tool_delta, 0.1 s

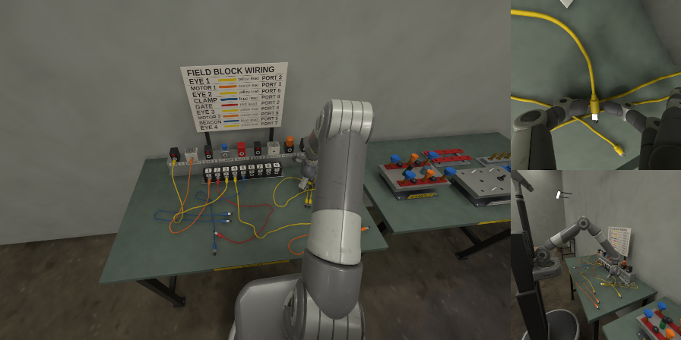R 281 805 656, 12 99 5, 64 -12 76, 25, tips 0 -25 158, 30 124 157, 0 23 160, -30 125 157. Base. Head -8 47. Camera 815, 0 73 68, 100 0 0

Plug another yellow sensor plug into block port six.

R500500503500500500499t500500501i500500500m500500500r500500500
